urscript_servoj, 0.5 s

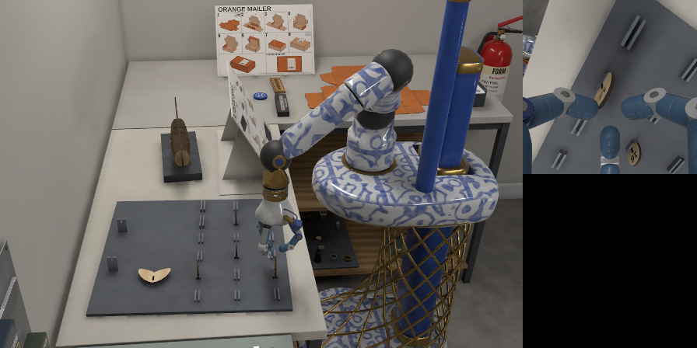R joints -86 45 -54 105 55 52 7, 380 363 85, 2 14 -99, 100 -4 1, 23, tips 0 -20 132, 17 10 132, -17 10 132. Torso joints 581. Base. Camera 518 1509 1030, -8 -84 -53, -100 9 1
servoj([-1.4969, 0.7893, -0.9476, 1.8367, 0.9578, 0.9109, 0.1295])
rq_move(213)
set_thumb([0.000, -0.020, 0.132])
set_index([0.017, 0.010, 0.132])
set_middle([-0.017, 0.010, 0.132])
set_torso([0.581])
set_base([0.000, 0.000, 0.0000])

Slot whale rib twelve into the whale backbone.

servoj([-1.4585, 0.8303, -0.9025, 1.8338, 1.0038, 0.8887, 0.0919])
rq_move(230)
set_thumb([0.000, -0.015, 0.132])
set_index([0.013, 0.008, 0.132])
set_middle([-0.013, 0.007, 0.132])
set_base([0.000, 0.000, 0.0001])
